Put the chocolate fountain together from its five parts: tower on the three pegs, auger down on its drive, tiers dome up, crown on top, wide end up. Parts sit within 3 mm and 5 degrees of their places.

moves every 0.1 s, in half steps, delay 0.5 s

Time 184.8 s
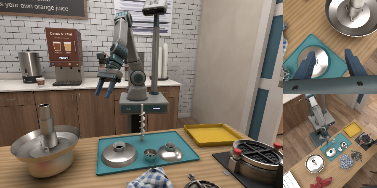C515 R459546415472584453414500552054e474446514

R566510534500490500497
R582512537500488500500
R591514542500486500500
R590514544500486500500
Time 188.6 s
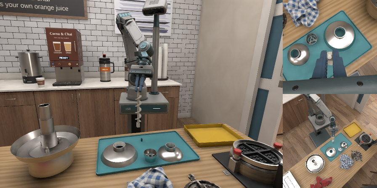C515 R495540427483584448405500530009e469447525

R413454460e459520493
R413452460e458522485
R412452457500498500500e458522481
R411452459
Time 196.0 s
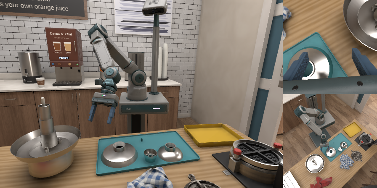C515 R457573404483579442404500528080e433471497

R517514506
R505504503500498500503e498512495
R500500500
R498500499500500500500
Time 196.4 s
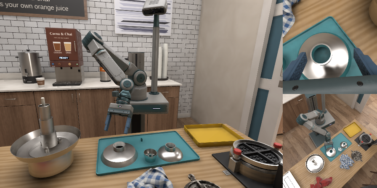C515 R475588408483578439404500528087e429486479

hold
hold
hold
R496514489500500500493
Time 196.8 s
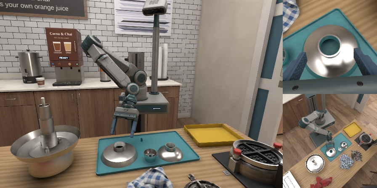C515 R478591409483577438404500527087e429488477

R494526477500500500485
R491534469
R491536469499500502497
R494530477
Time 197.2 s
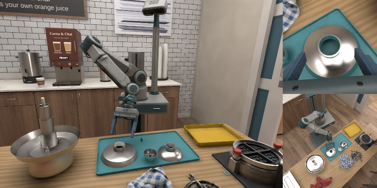C515 R478591409483577438404500527090e429489477

R495520484
R497510492
hold
hold
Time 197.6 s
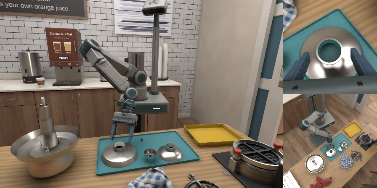C515 R477598403483577438404500527072e428495472

R500500500500500500460
R500500500500500500460
R500500500500500500460
R500500500500500500490
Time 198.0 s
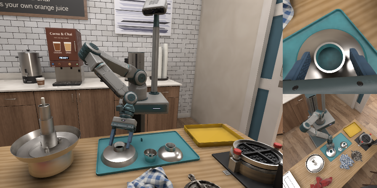C515 R476600401482577438404500527072e428498470

R500500500500500500490
R500500500500500500490
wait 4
R498474499
R498446499
R494418499e514428548
R487400498e519414564
R476392494e529406575
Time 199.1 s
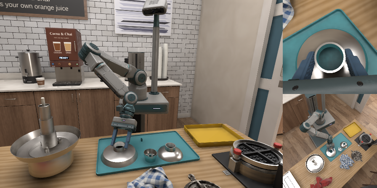C515 R476600401482577438404500527055e428498470

R468392493500502500500e534410578
R457396492
R447400489500504500500
R442402486498504499500e534446571
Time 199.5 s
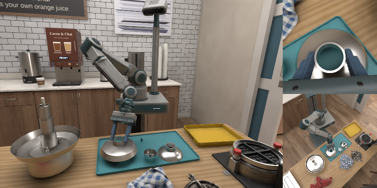C515 R476590401482577438404500527055e430489475

R440404485498504499500e522464563
R437406486500504500500e512476556
R437408486500504500500e499490547
R436408485499504502500e485502539
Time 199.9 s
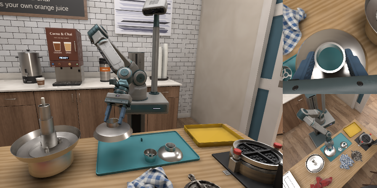C515 R469568400482577439404500528055e437470492

R430412487499504502500
R422424485500504500500
R413438481
R400458476500504500500
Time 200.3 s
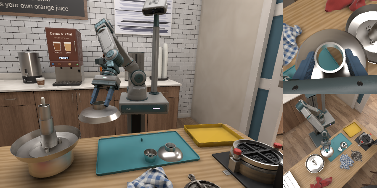C515 R455544396480577439405500531055e442460508

R393478477
R395498478499504502500
R398518480499504502500
R426550482e462544483
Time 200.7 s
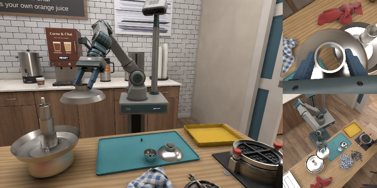C515 R439527393479577440406500534055e435464513

R456574489e469538486
R482570495e482522491
R497548501e491510495
R504524502
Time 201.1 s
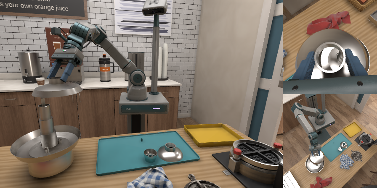C515 R419523388477577441407500536055e428470511

R502508501
hold
hold
R502518501
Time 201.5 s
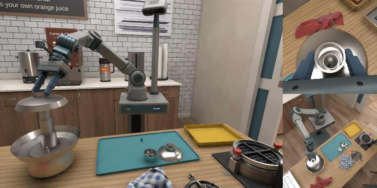C515 R408536386477577440407500537055e422478508

R502540501
R502560501
R499564502
R499556502
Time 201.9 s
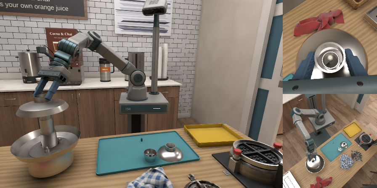C515 R408539386476577440407500537055e421479508

R502544501
R502536501
R500534500e490516493
R500534500
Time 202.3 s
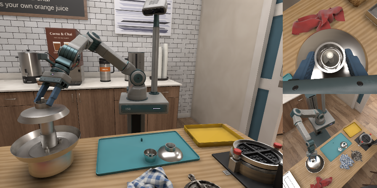C515 R408547386476577440407500537055e421480506

R500538500
R502540501
R502540501
R499532502
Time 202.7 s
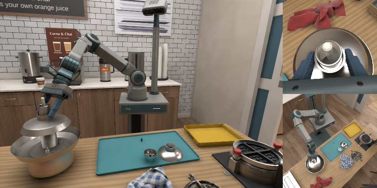C515 R408558386476577440407500537055e419484504

R500522500
R502510501
hold
hold
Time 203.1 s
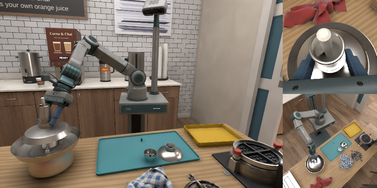C515 R408567386476577440407500537055e417487501

hold
R500500500500500500523
hold
hold
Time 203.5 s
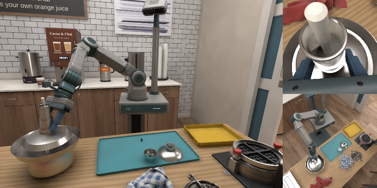C515 R408571386476577440407500537055e417488500

hold
hold
hold
R504480513
R511456526
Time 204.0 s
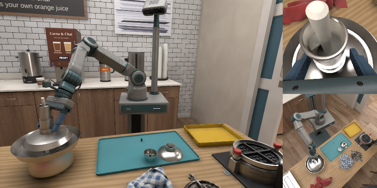C515 R408571386476577440407500537078e417488500

R528436541e522452545
R546434546500498500500
R574460535503494499500
R601488522503488499500
R613506515503484499500e527474496
R613510515503484499503e522482489
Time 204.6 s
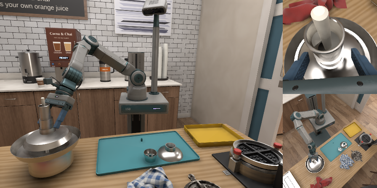C515 R410565390476577440407500537078e420481506

R613512515504486500500e522484482
R615512512504486500500e523484476
R614514513503486499500e523488472
R612516514504484497500e521492468
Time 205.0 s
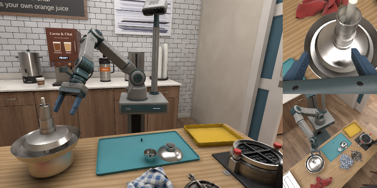C515 R424558396479577440405500532078e425474510

R612520514505484498500e518498460
R613524512504484500500e517504453
R610528513503486499500e516510446
R610532513503486499500e517514439
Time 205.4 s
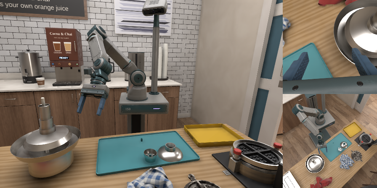C515 R452561400487579440402499520081e432469505

R607536514503484499500e519520431
R607540514503484499503e520526425
R605542513503486499500e526532419
R604546512504486500500e532540415
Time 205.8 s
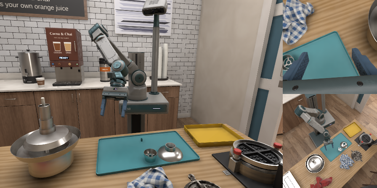C515 R476565403494580441400499509081e436470495

R604550512504484500500e536544415
R601552513503486499500e543548416
R597552513503486499500e545550420
R588548513503486499500e547550430
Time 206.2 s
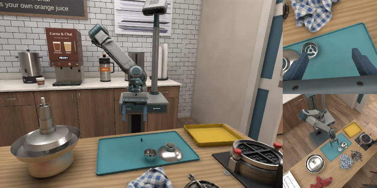C515 R499573406501581442400499498084e441475479

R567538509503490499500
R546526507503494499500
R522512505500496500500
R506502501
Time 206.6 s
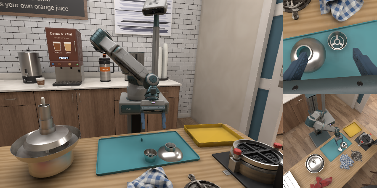C515 R518583409506583444401499489084e447483465

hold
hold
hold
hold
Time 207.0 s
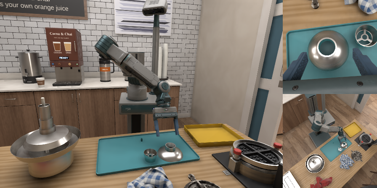C515 R533591411510584447402500481084e456491453

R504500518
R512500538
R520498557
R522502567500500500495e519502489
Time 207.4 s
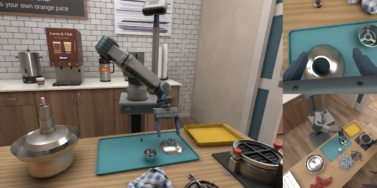C515 R534591411511584446402500481084e457491452

R524516564e525518477
R524530546500500500489
R516540513
R509542487502500501496
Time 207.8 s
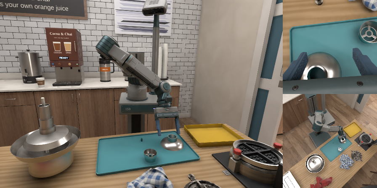C515 R536591416511584446402500481084e459490452

R504536479
R503524486
R501512494
hold
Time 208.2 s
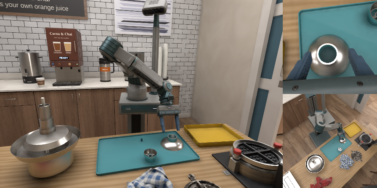C515 R541596428511584446402500480068e464496446

hold
R500500500500500500460
R498500499500500500460
R500500500500500500460
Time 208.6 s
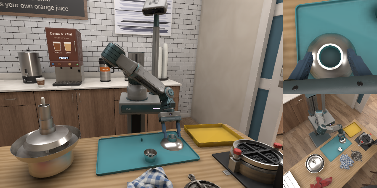C515 R541602424510584447402500480064e465500444

R500500500500500500490
R500500500500500500490
R500500500500500500490
hold
